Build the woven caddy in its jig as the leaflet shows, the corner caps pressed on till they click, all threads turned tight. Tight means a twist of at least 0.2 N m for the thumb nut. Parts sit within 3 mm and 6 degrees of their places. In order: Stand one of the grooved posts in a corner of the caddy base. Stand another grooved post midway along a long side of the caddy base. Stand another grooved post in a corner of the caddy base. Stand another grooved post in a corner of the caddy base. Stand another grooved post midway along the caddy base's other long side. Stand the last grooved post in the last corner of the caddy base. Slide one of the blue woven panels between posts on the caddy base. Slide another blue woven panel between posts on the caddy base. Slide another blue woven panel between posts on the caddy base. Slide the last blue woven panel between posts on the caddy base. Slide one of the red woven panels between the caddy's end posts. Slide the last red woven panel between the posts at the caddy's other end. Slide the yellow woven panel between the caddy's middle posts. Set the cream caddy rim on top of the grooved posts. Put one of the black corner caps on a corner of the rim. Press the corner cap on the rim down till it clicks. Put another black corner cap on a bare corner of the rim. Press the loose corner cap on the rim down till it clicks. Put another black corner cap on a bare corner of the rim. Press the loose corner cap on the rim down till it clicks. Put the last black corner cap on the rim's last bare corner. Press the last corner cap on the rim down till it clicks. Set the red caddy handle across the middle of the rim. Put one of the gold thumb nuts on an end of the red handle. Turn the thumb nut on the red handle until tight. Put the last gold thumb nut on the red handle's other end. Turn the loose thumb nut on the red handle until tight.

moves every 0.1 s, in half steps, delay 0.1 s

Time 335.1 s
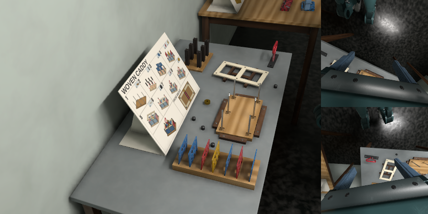C539 R638661600500600500491500400110e682618660 L647682516500600500490500400110e684640451

hold
L492502488
L480504470
L465508445
L450510424
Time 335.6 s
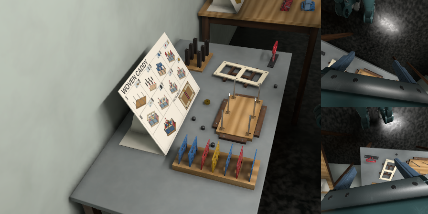C539 R638661600500600500491500400110e682618660 L643682510500600500490500400110e685643449

L443512410
L439512406
L442512412e511516490
L448512423
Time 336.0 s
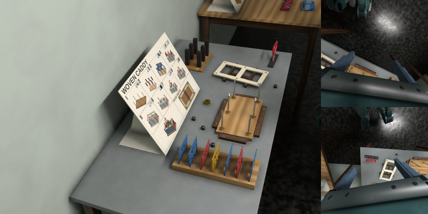C539 R638661600500600500491500400110e682618660 L631685491500600501491501400110e688649445

L459508439
L471506452
L479504467
L487502479
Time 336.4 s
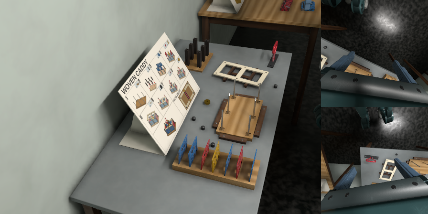C539 R638661600500600500491500400110e682618660 L625686481500600500490500400110e688651444

L491500490
L495500496
L498500499
hold
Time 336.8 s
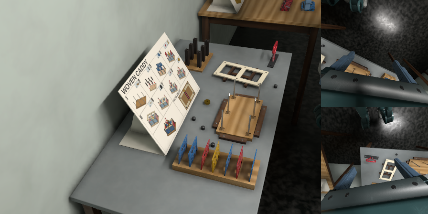C539 R638661600500600500491500400110e682618660 L624687479500600500490500400110e688651445

hold
L500500500
B502502499
B505505498
B508509496
B511513495
B514516493
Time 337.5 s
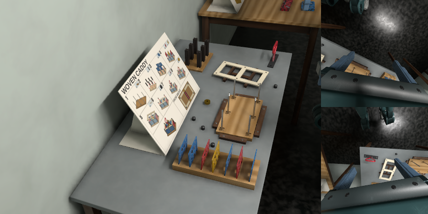C539 R635661599500600500490500401110e680618657 L621687478500600500490500401110e684651442

B517519492
B520522490
B522525489
B525528488
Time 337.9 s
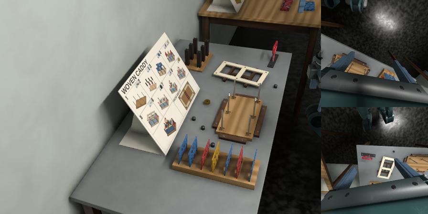C539 R628661594500600500487500401110e673618651 L610686473500600500487500401110e672651436

B527531487
B529533485
B531535484
B533536484
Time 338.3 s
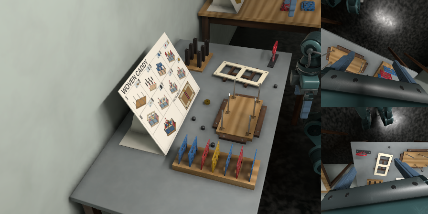C539 R618661587500600500484500401110e666618644 L596687467500600500484500401110e658651429

B534538484
B535539483
B536540482
B536540482
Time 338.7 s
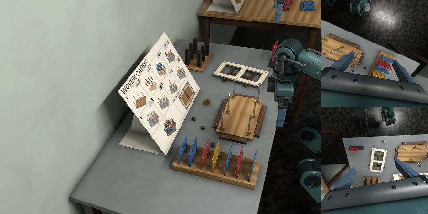C539 R602661578500600500479500402110e651618630 L573687459500600500479500402110e630651416

B536540483
B536540483
B536540483
B535539482
